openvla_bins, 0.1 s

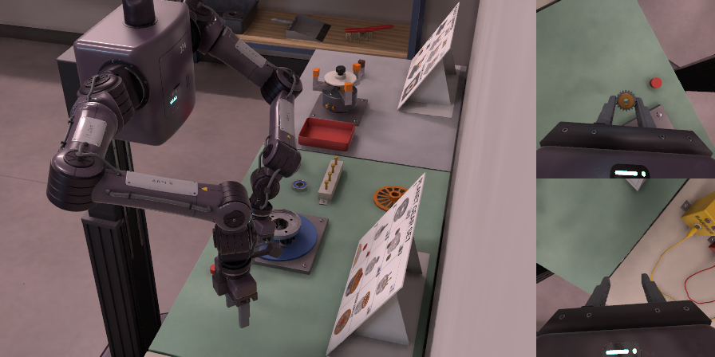R -65 281 1489, 2 81 58, 45 52 -73, 56. L -59 198 1806, -25 90 37, -64 -44 63, 34. Base. Camera 1289, -2 -81 -58

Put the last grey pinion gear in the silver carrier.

128 128 128 128 128 128 129 140 118 137 128 130 130 56 128 128 128
